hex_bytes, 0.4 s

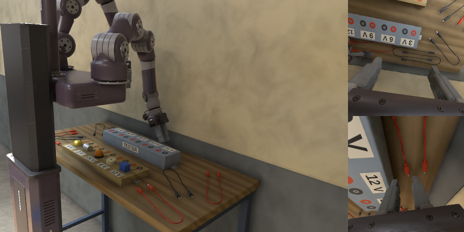R -27 458 1342, 34 91 -24, 58 0 82, 27. L -258 223 1492, 0 100 0, -72 0 70, 94. Base. Camera 1348, 1 25 97, 100 -5 0

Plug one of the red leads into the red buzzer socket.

85781C9197FB76A80CC23800800800800800800000800800800
